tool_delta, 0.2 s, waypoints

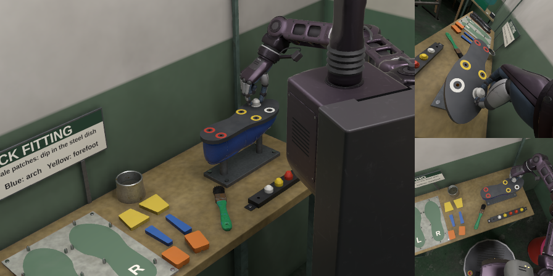R 93 798 1556, 0 100 0, -86 -1 -51, 12, tips 12 21 104, 12 56 105, 6 36 62, -8 34 56, -18 33 50. Base. Camera 959, -2 50 86, 100 5 0

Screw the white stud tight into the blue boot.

R500499501501500500495t501504499i501496499m500500499r500500500l500500499 B500500500
